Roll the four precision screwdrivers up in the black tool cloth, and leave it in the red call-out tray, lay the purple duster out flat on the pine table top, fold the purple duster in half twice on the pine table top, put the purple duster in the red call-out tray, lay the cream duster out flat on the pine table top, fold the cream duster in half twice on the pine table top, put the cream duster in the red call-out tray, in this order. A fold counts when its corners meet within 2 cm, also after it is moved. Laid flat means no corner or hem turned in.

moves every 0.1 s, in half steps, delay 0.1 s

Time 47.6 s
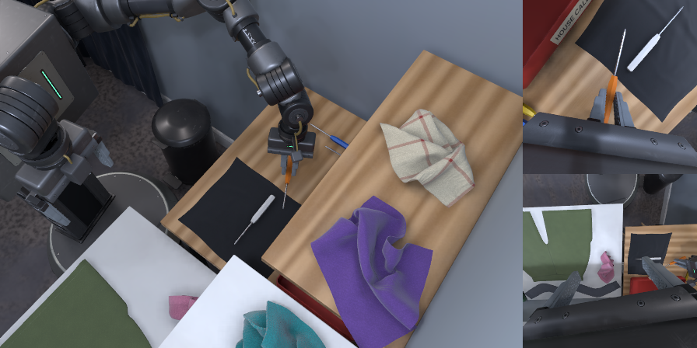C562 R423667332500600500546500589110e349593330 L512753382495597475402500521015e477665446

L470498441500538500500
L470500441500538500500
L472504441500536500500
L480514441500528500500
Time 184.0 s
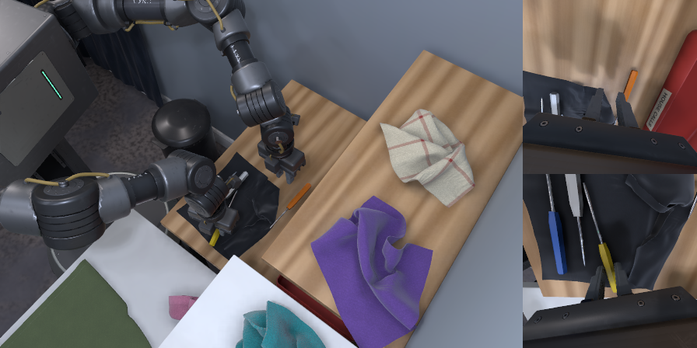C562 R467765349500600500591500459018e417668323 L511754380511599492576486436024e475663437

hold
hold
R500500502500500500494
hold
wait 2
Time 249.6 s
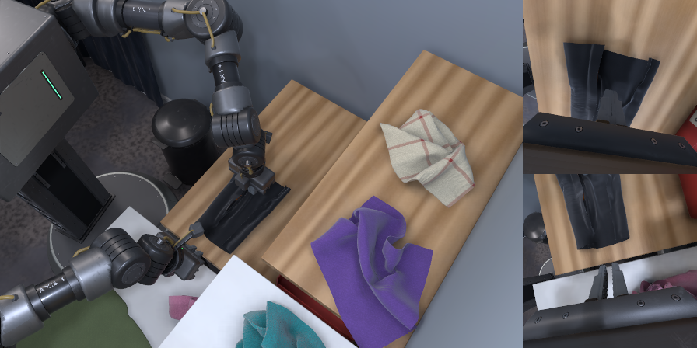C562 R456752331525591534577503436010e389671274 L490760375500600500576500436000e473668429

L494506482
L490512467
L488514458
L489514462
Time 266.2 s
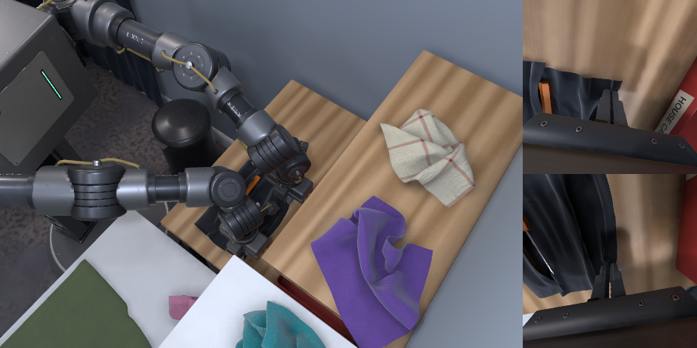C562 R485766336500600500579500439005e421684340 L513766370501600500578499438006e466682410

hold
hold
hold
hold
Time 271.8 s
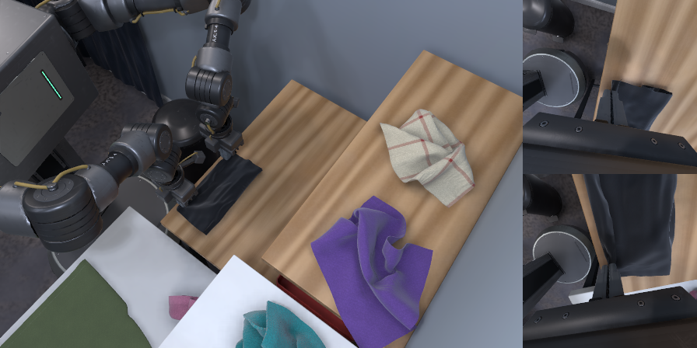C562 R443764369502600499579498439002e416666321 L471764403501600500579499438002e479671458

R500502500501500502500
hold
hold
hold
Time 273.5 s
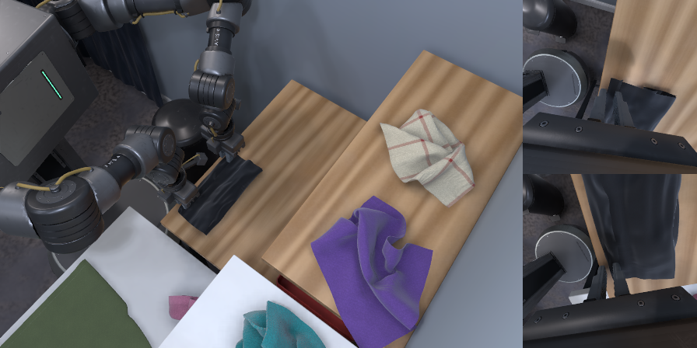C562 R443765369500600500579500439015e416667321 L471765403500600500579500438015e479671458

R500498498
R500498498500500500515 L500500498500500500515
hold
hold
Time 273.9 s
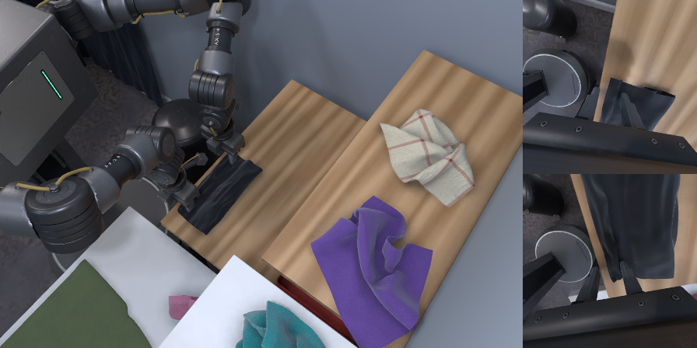C562 R443765368500600500579500439044e416667321 L471765403500600500579500438044e479671458

R500502498 L502500500
R500504500 L502502500
R500504500 L500504502
R498504501 L498506501
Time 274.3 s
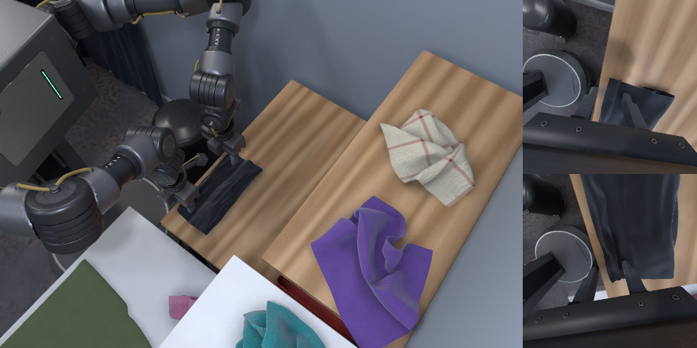C562 R443765368500600500579500439044e416667321 L471765403500600500579500438044e479671458

R493504504 L492504506
R487502511 L485502511
R482500514 L482500514
R480500515 L480500515
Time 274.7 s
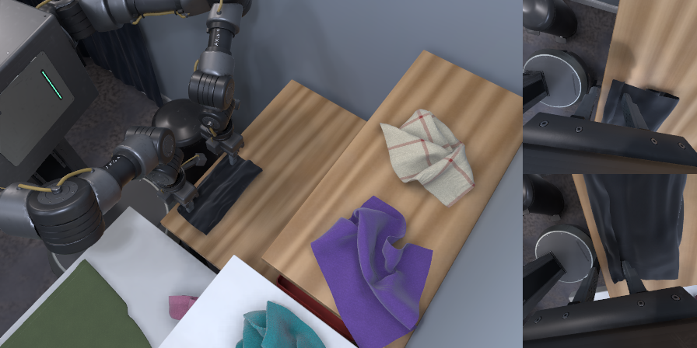C562 R442766370500600500579500439044e417668322 L469766405500600500579500438044e479672459

R480500515 L480500515
R482500516 L480500515
R480500515 L480498515
R480500515 L480498515
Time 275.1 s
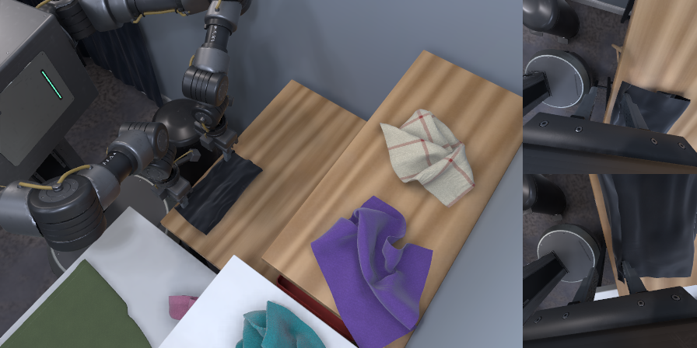C562 R438766373500600500579500439044e417668323 L465766408500600500579500438044e479672462

R480498515 L480498515
R482496514500500500506 L482498514500500500506
R487488511 L487488511
R492478508500500500510 L490476506500500500511e497476505
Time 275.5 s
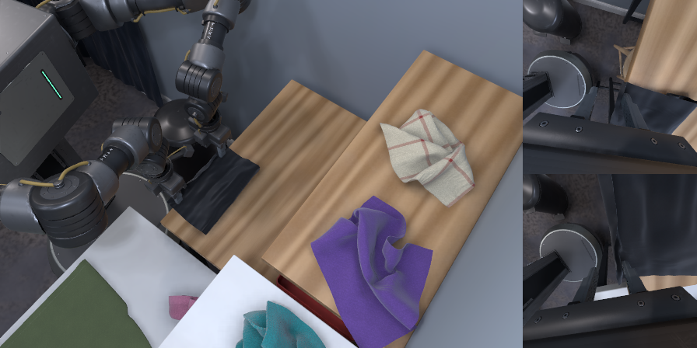C562 R434765376500600500579500439050e417667324 L461765411500600500578500438045e479672464

R497470503 L496470501e494460500
R502468499500500500507 L500468498500500500507e491452496
R517468490 L516468487e492458492
R533470477500500500507 L530470472500500502507
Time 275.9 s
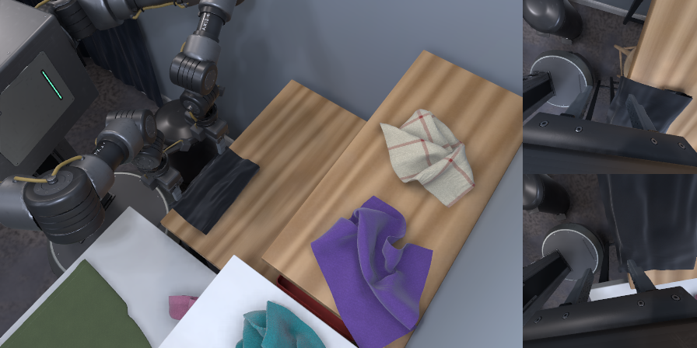C562 R434759376501600500579500439062e416663324 L461759411501600500579499438062e477663463

R545472468 L542474465
R551474463500500500507 L547474460502500500507
R551474463 L549474461
R548474465 L545474460
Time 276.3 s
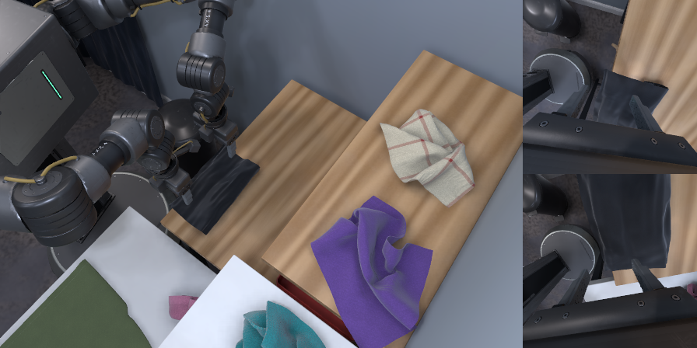C562 R443754370500600500579500439076e415659321 L470754404500600501579501438076e477660458

R533482475 L532482473
R515492489
hold
hold
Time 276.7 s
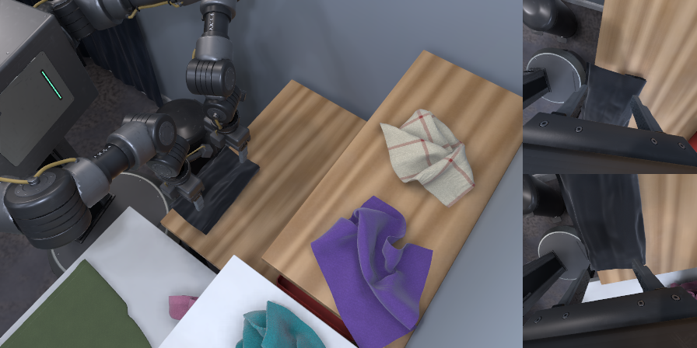C562 R448751366500600500579500439076e414658320 L475751399500600501578501438076e476659456

hold
hold
R517500492503500497500 L512500486495500503500
R531500485507500496500 L523500473492500506500
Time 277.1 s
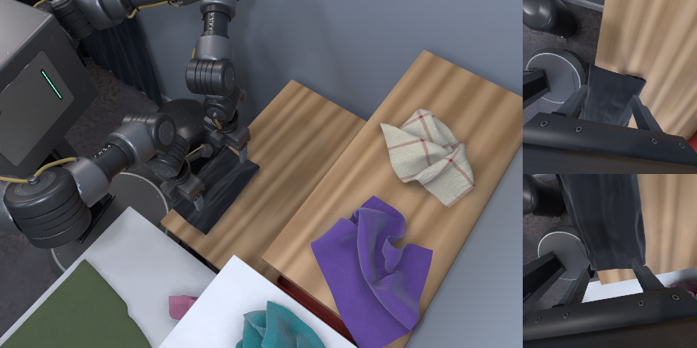C562 R449751366501600500579500439076e414658320 L475751399500600500578500438076e476659456

R540502479510500494500 L529502466490500506500
R539502477510500494503 L528502464490500506503e501506490
R539502477508500492500 L528500464490498506500e501504490
R536500480508502492500 L527498468490498506500
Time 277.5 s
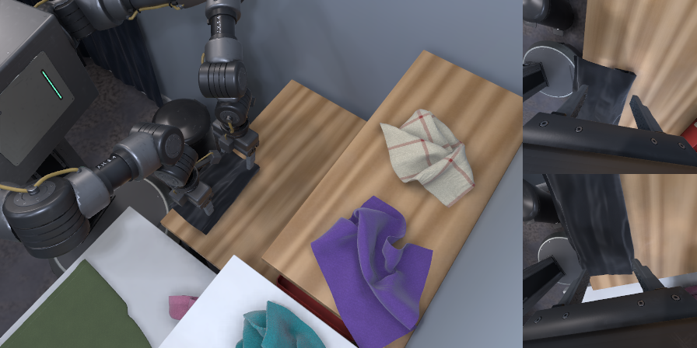C562 R456751362504600506579500439079e413659316 L480751394496600495579500438076e477661455

R524500487 L516500479493500504500
R509500496502500499500 L506500491
hold
hold
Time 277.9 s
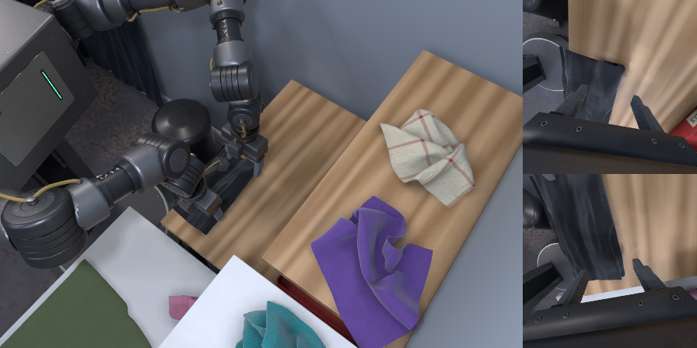C562 R461751359507599509579500438079e413661313 L484751389493599490579500438079e477662453

hold
hold
hold
R500504500 L500504502
R500518500e500512502 L500518502e500516500
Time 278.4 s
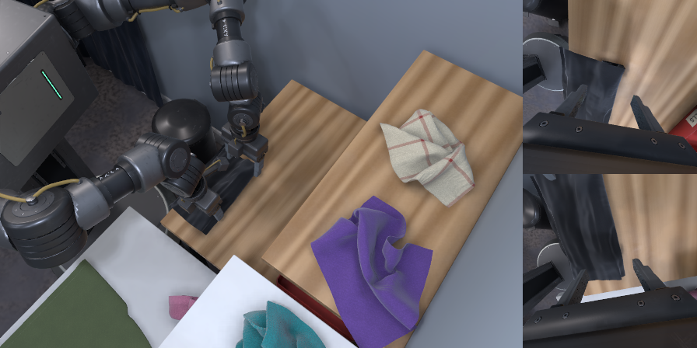C562 R461751360508599510579500438079e413661313 L484751389493599490579499439079e477662453

R500536500e500530502 L498536500e500534498
R500548500e500544502 L500548500e500546498
R500552500e500548500 L500552498e500550498
R500548500e500548500 L500548500e500548500
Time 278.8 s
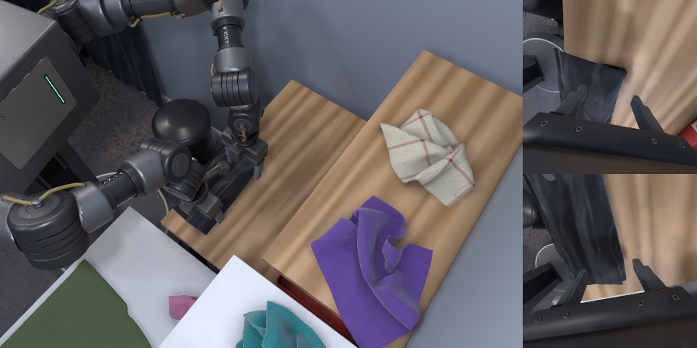C562 R461759360508599510579500438079e413669314 L484759389493599490579499438079e477670453

R498534500e498540500 L498534500e498540500
R498516500 L500514500
hold
R500498500
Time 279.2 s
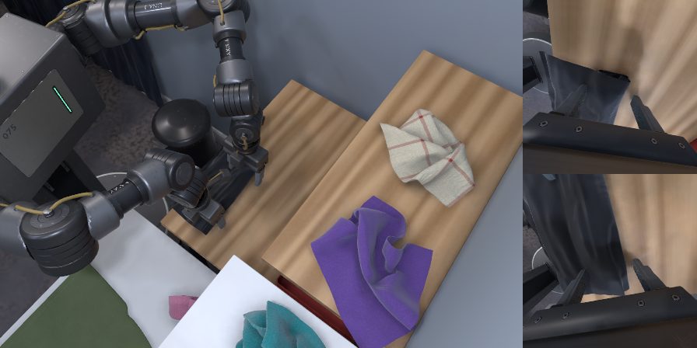C562 R460765359508599510579500438079e413674314 L484765389493599490579499439079e477675453

hold
hold
hold
R500502502500500500497 L498502500500500500497
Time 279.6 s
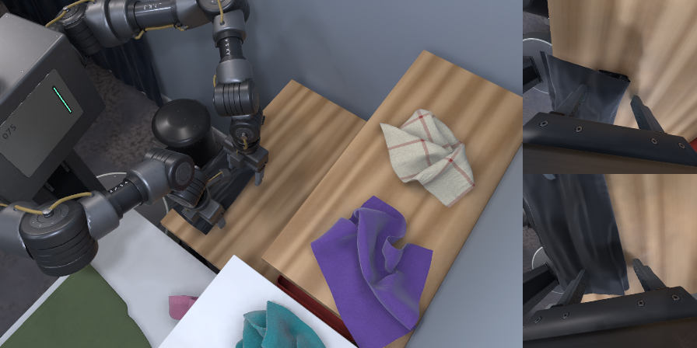C562 R461765359508599509579500438079e413674314 L484765389493599490579499439079e477675453

R498502501 L498504501
R498504501500500500496 L498506501502500500496
hold
R500502500500500500497 L498502500502500500497
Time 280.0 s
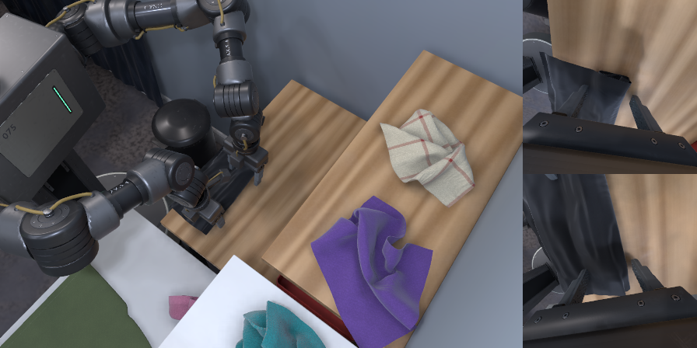C562 R460765360508599509579500438075e413674314 L484765389493599490579500439075e477676453

L498500500500500500500
R500500502500500500497 L498500500500500500497
L500500500
R498500500500500500497 L500500500500500500497
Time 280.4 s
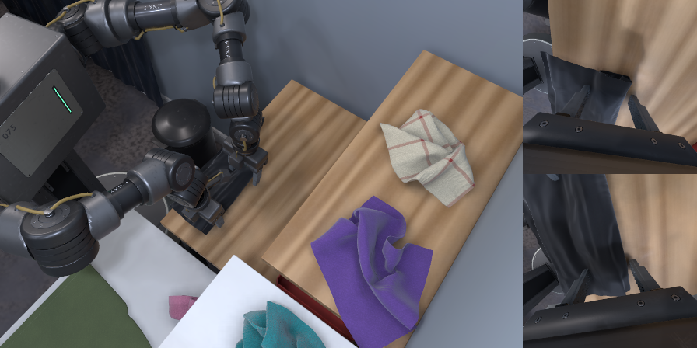C562 R460765360508599509579500438069e413674314 L483766389492599491579500439069e477676452

hold
R500500500500500500497 L500500500500500500497
hold
R500500500500500500497 L500500500500500500497
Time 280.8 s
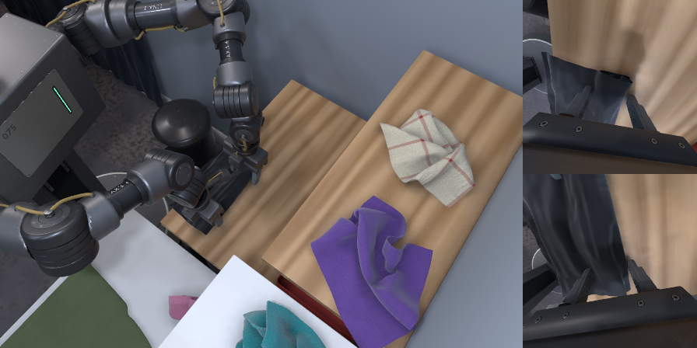C562 R460766360508599509579500438063e413674314 L483766389492599491579500439063e477676453

hold
R498500500500500500497
hold
R500500500
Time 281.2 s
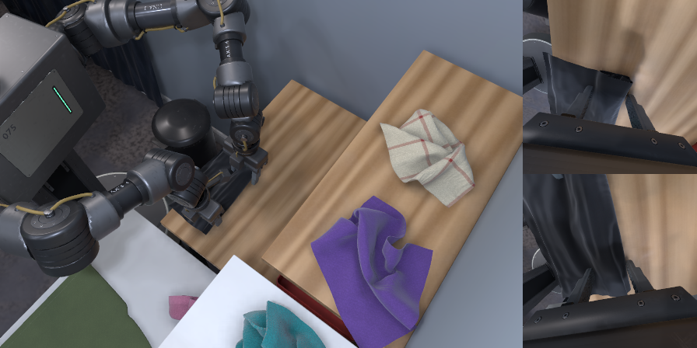C562 R460766360508599509579500438057e413674314 L483766389492599491579500439060e477676453

hold
R500500500500500500497 L500500500500500500497
R500500500500500500509
hold
hold
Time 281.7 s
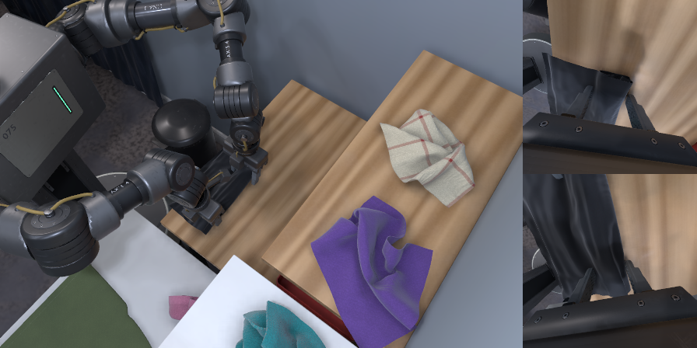C562 R460766360508599509579500438054e413674314 L483766389492599491579500438060e477676453

R500500500500500500497 L500500500500500500497
hold
L500500500500500500497
R498498500500500500509
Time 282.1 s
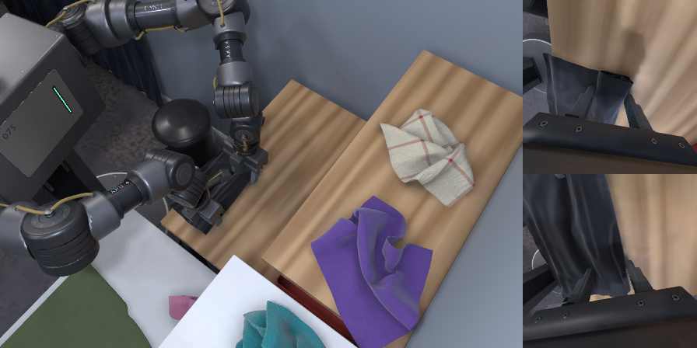C562 R460766360507599509579500438056e413674314 L483766389492599491579500438051e477676452

hold
R500500500500500500497
hold
hold
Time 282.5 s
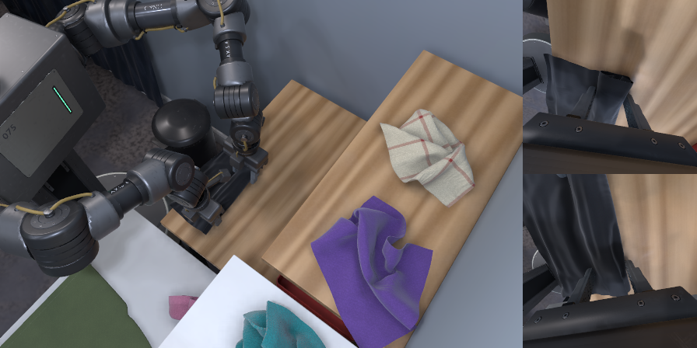C562 R460766360507599509579500438055e413674314 L483766389492599491579500438051e477676452

hold
hold
R500498500500500500497 L498498500500500500497
R500498500500500500496 L498500500500500500496
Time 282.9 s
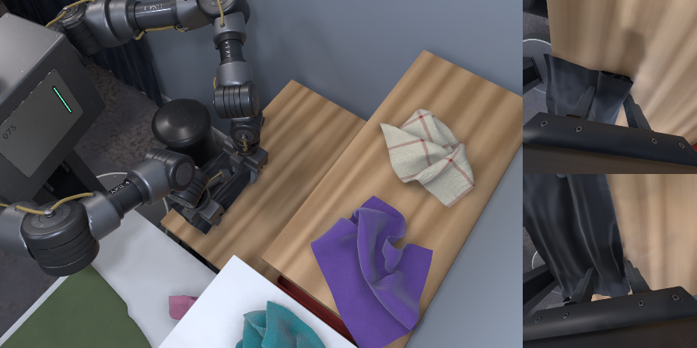C562 R460766360507599509579500438048e413674314 L483766389492599491579500438051e477676452

L500500500
L500500500500500500509
hold
hold
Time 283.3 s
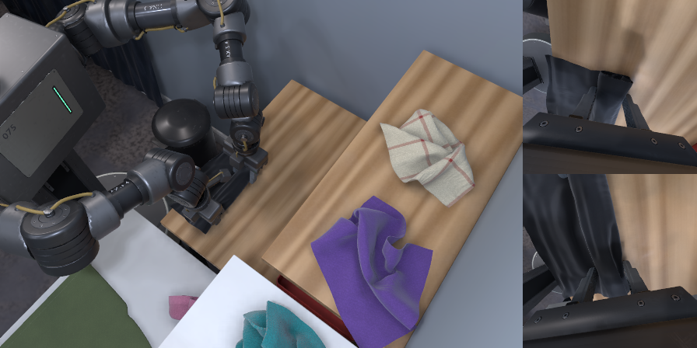C562 R460765360507599509579500438047e413674314 L483766389492599491579500438047e477676452

hold
hold
hold
hold
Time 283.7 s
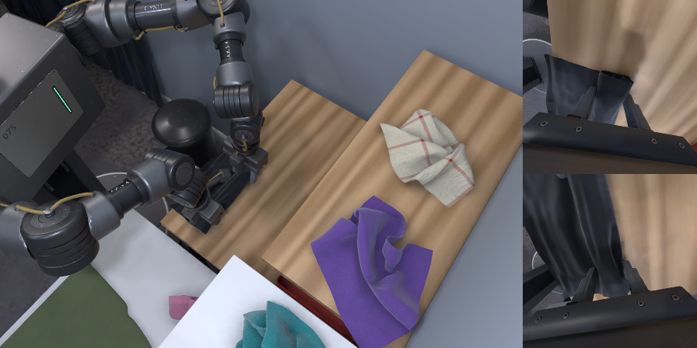C562 R460765360507599509579500438047e413674314 L483766389492599491579500439050e477676452

L500500500500500500497
R500500500500500500497
R500500500500500500509
R498500500500500500497 L500500500500500500497
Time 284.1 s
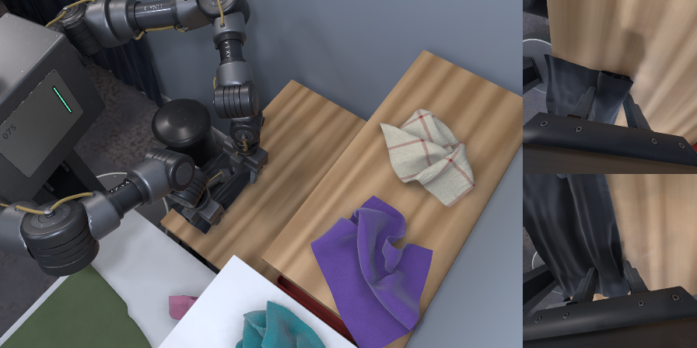C562 R460765360507599509579500438044e413674314 L483766389492599491579500438047e477676452

hold
R500500500 L500500500500500500497
R500500500500500500496
L500500502500500500497
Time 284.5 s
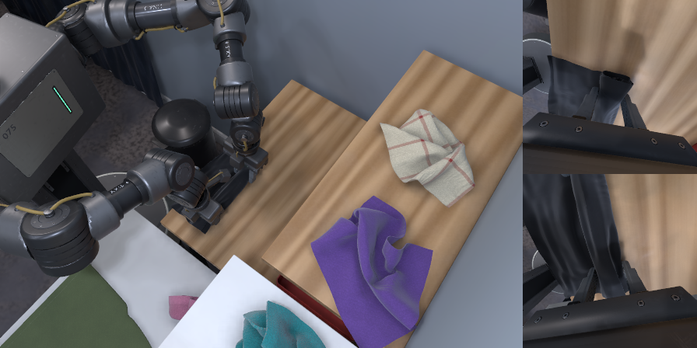C562 R460765360507599509579500438040e413674314 L483766389492599491579500438041e477676452

R500500500500500500497
L498498500500500500497
R500500500500500500497
L500500500500500500497
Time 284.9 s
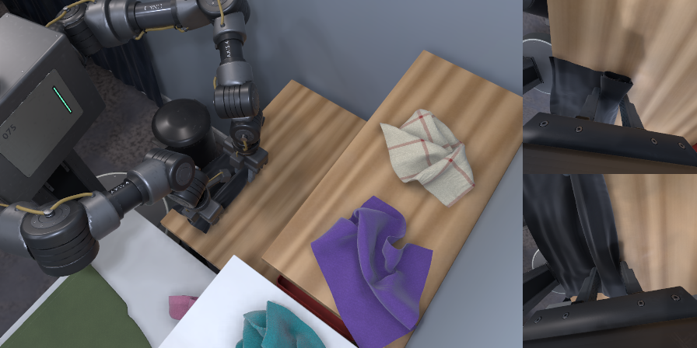C562 R460765360507599509579500438034e413674314 L483766389492599491579500439035e477676453

R500500500500500500497 L500500500
L500500500500500500497
R500500500500500500497
L500500500500500500497
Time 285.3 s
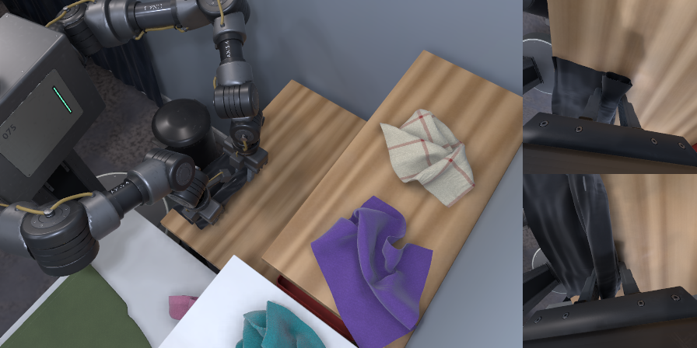C562 R460765360507599509579500438031e413674314 L483766389492599491579500439030e477676453

R498500500500500500497
L500500500500500500497
R500500500500500500497
L500500500500500500497
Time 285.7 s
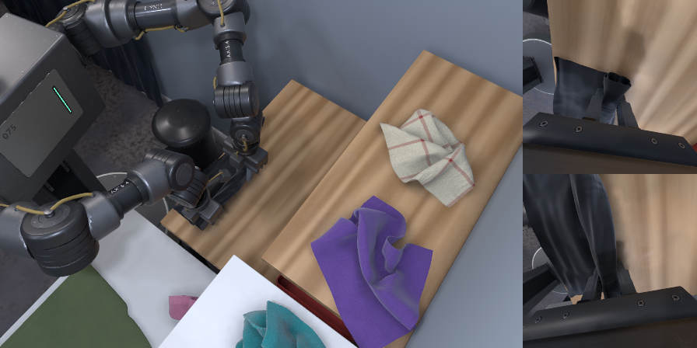C562 R460766360507599509579500438023e413674314 L483766389492599491579500439024e477676453

R500500502500500500497
L500500500500500500497
hold
R500500500
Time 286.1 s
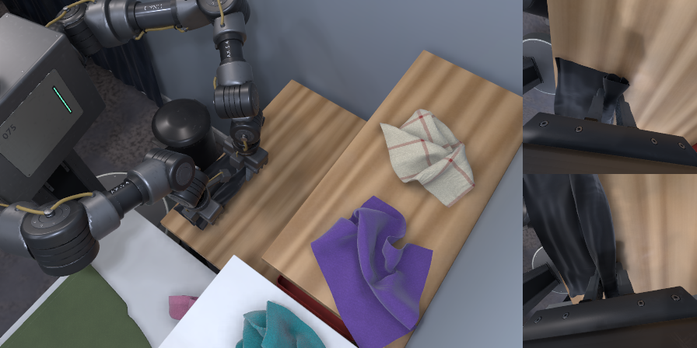C562 R460766360507599509579500438021e413674314 L483766389492599491579501439020e477676453

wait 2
R502490499499500498500 L500490498499500498500
R505480497 L503480497497500495500
R505472495497498495500 L505472495495500495500
R508468492497498495497 L508468494495500495500
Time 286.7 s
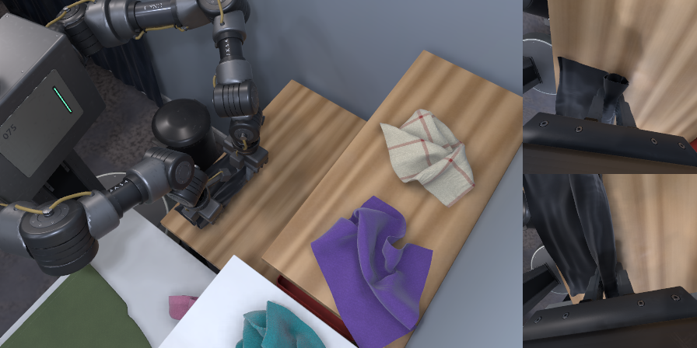C562 R461764360508599509579499438020e412673314 L484764389494599490579499439019e477675453

R516460485494500492500 L516460487496500493500
R523454481492500490500 L521452481492500490500
R529446476491500487500 L529446476490500489500
R534446473491500487497 L534444473490500489500
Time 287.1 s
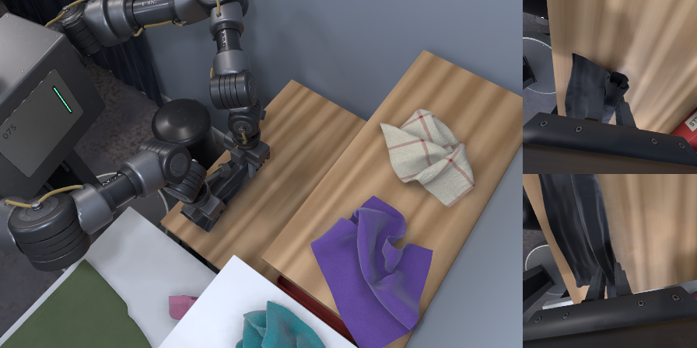C562 R465755356514599504579491439017e410665315 L487755386500599485579491439019e475670455

R541450469489500487500 L539450469491500487500
R544460466489500487497 L542458465489500485500
R529476476 L529476476492500490500
R511490490497500495497 L513490491
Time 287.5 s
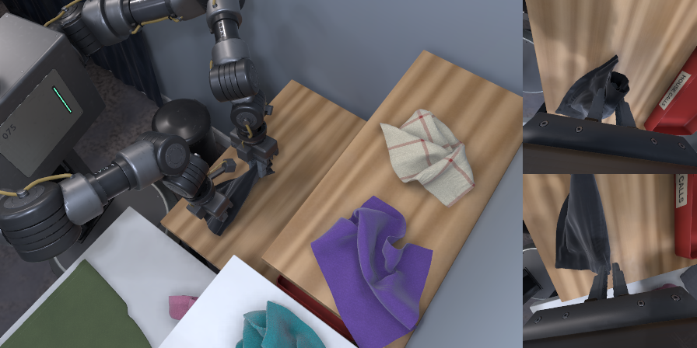C562 R473746350523597498577480440011e409660317 L495745380509597478577480440019e474666453

hold
R500500502500500500497
hold
hold
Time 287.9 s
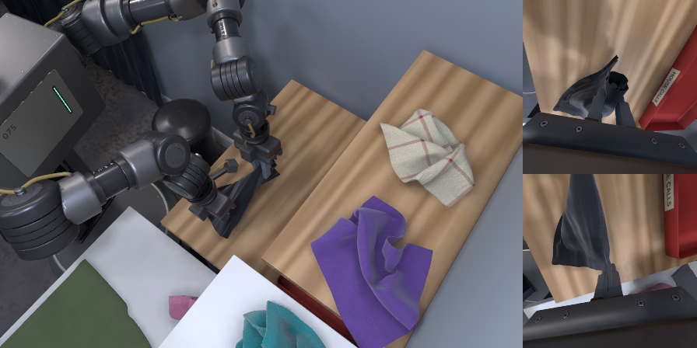C562 R473745350524597497577479440000e409660316 L496745379509597478577479440019e474666453

R498502500501500502513 L502508500501500502500
R499502498505500505527 L504518501503500505500
R499504498506500508500 L506526501505500505500
R499504496506500508529 L508530502505500505500
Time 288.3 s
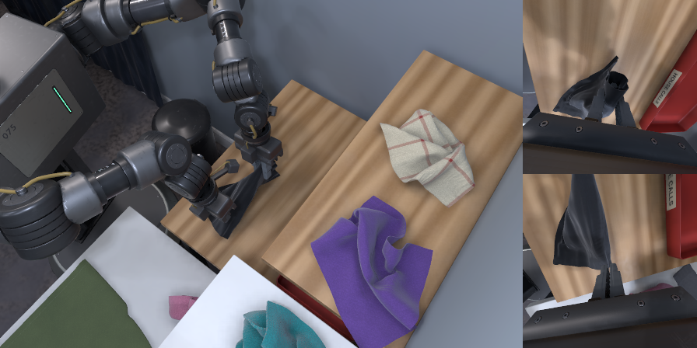C562 R473745350522598499578482440018e409661316 L497747379507598479577481440019e475668451

R499504498506500508500 L508532500506500508500
R498504500506500508512 L510534501506500510500
R498504500504500507500 L510536501508500510500
R498506501504500507511 L510536501508500510500
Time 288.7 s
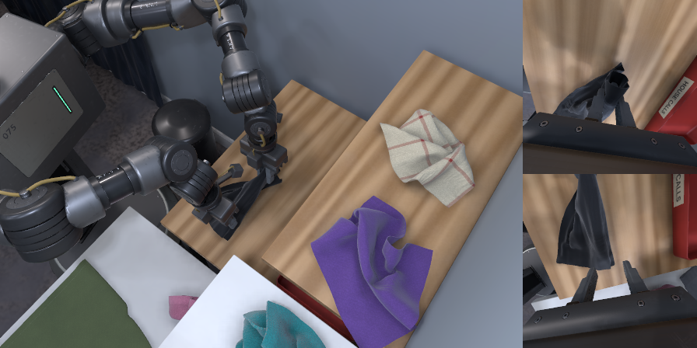C562 R473746349517599503578488439051e409662316 L498753380502598483578487439019e475671448

R498506501505500505500 L508536500506500508500
R497506503505500505511 L508532500507500506497
R497506503505500505500 L506528500506500508496
R497506503504500507511 L504524499506500508509
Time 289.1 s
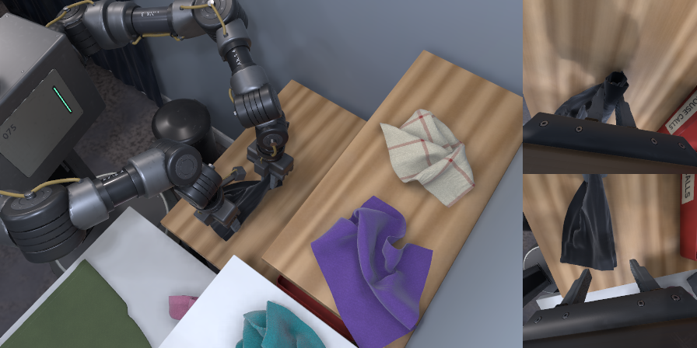C562 R472747350512599506579495439073e410664317 L500761380495599488579496438019e475677440

R498506501504500507500 L504520499503500503509
R497504503505500505500 L502518500502500500500
R500504502 L502516500
hold
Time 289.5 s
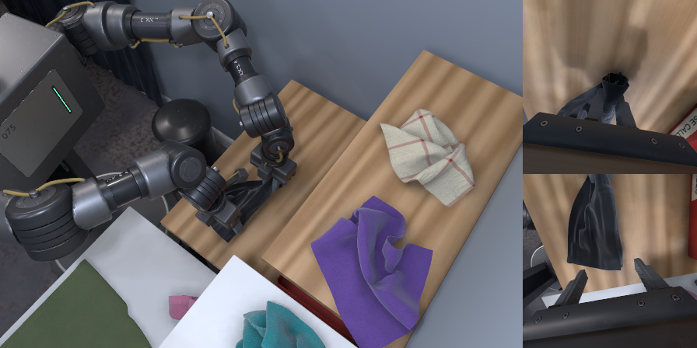C562 R472749350508599510579500439084e411666317 L501765380493599490579500438019e475679437

hold
hold
R500500500
hold
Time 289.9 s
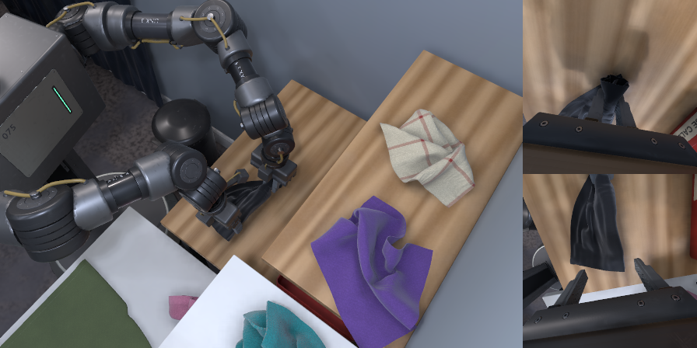C562 R472749350508599510579500439084e411666317 L501765379493599490579500438019e475679437

hold
R496522493495500505500
R492544483489502510497
R490556481487502511500
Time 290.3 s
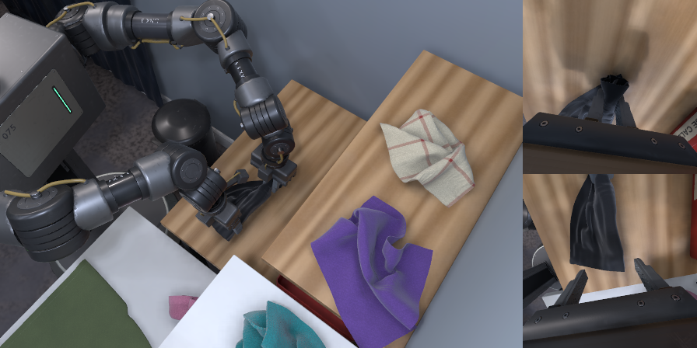C562 R471751349506600507579500439084e412668319 L501765379493599491579500438019e475679437

R492550482485500509500
R493540488490500506500
R495528495
R499522498
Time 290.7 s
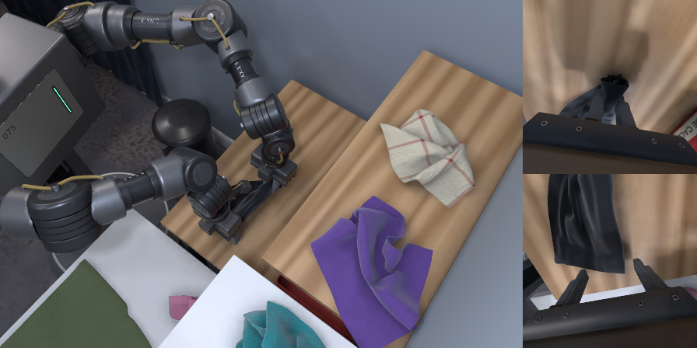C562 R470760347500600500579500438081e415672323 L501765379492599490579500438019e475679437

R500520500
R500518500
R500516500
hold
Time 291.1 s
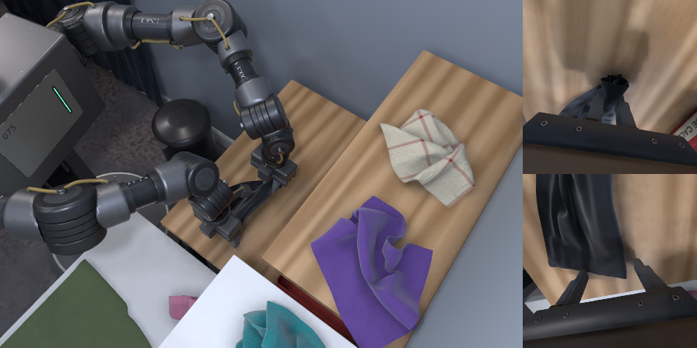C562 R469765346500600500578500438081e415675322 L501765379493599490579500438019e475679437

R500506500
hold
R500500500
hold
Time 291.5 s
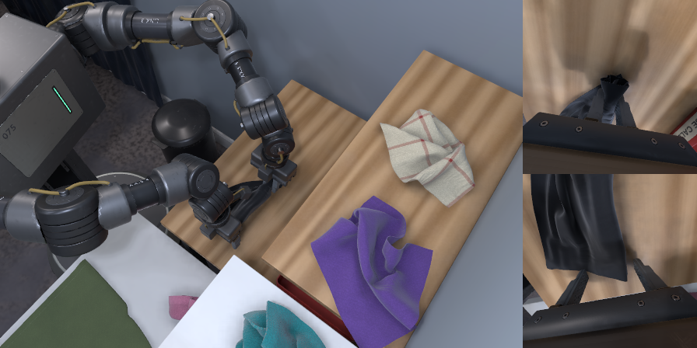C562 R469766346500600500578500438081e416675322 L501765379493599490579500438019e475679437

R500500500500500500494
hold
R502500499
hold
R500500500
hold
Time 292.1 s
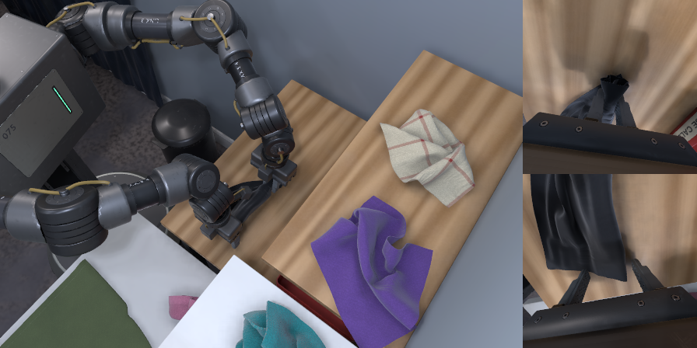C562 R470766346500600500578500438075e416675322 L501765379493599490579500438019e475679437

R500500500500500500494
hold
hold
hold
